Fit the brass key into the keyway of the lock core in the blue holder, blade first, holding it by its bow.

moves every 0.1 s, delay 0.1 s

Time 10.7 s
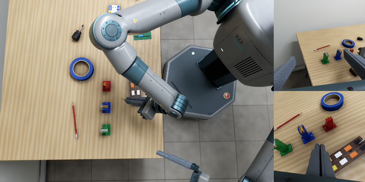C581 R492736274431571515549530582001e482651318 L515690209415540535530482594128e621732183

R492503493512488513500e531481462
R492503493512488514500e527491465
R492504494512487514500e524502468
R492503494512487514500
R493504495512487514500
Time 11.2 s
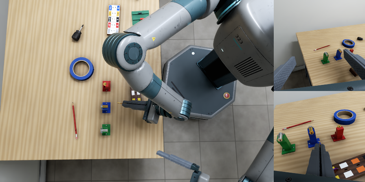C581 R488738271416552512526521594001e494645301 L515690209415540535530482594128e621732183

R494503496513488514500
R494503497513488514500
R494503497512488513500
R495503498510489511500
R497502500507492509500
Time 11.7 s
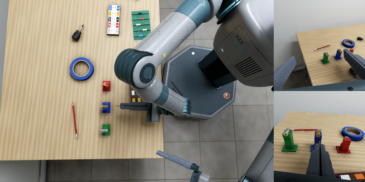C581 R485740268405532504505505600001e502650290 L515690209415540535530482594128e621732183

R497500501505495505500
R496499501
hold
R498500502
hold
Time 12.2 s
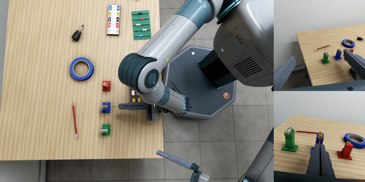C581 R484740268404527499499499600001e505652287 L515690209415540535530482594128e621732183

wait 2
R496497501
R492496501
R489496501
R489497501
R492498501
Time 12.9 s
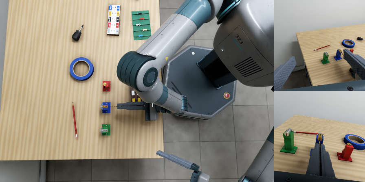C581 R481740268404527500499499600001e504651289 L515690209415540535530482594128e621732183

R494499501
R495499501
R494499502
hold
hold
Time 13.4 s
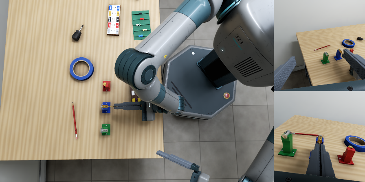C581 R478740268404527500499499600001e503650290 L515690209415540535530482594128e621732183

hold
R495499501499501502500
R492499501
R490499501499501502500
R490499501
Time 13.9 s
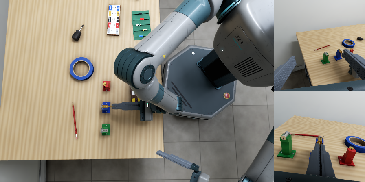C581 R476740268403526500500500600001e502650291 L515690209415540535530482594128e621732183

R491499501
R491499502
R493499502
R494499502
R496499502
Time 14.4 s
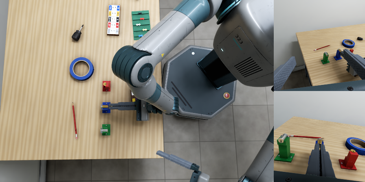C581 R472740268403525500500500600001e501650292 L515690209415540535530482594128e621732183

R496499501
hold
hold
hold
hold
R495499502499500500529
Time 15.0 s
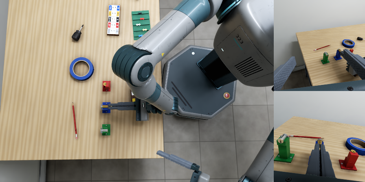C581 R472740268403526500500500600001e500650292 L515690209415540535530482594128e621732183

hold
hold
R501499501500500500500
R502498501500500500510
R504494501500500498500 L501499501
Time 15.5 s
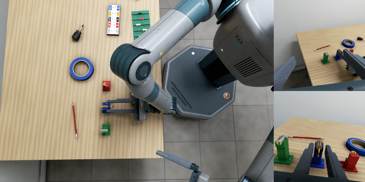C581 R470740268403526500500501600040e500649293 L515690209415540535530482594128e621732183

R506488501500500495530
R510478502500500489500
R514469502500500483531
R517461502500500479500e492442542
R518458501500500478529
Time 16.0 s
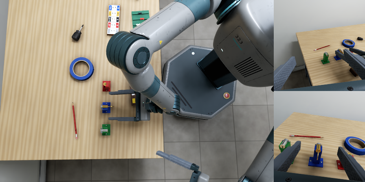C581 R474732268408539500500500600100e498640299 L515690209415540535530482594128e621732183

R515461501500500481500
R511468500500500484500
R507480501500500490500
hold
R501497501
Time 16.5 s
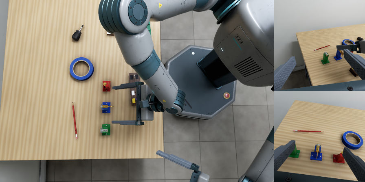C581 R480718268420560500500500600128e496620317 L515690209415540535530482594128e621732183

hold
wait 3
R500500502
R499500502
hold
R500499502
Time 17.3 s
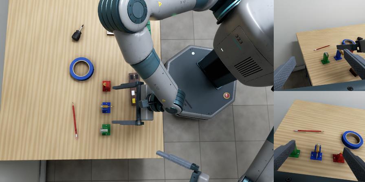C581 R480718268420560500500500600128e495619318 L515690209415540535530482594128e621732183

hold
hold
hold
hold
hold
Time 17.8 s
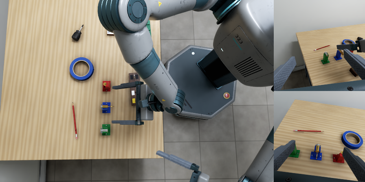C581 R479718268420560500500500600128e495619318 L515690209415540535530482594128e621732183

hold
hold
hold
hold
hold
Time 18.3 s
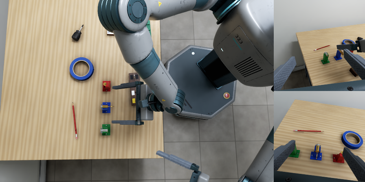C581 R479718268420560500500500600128e495619318 L515690209415540535530482594128e621732183

done
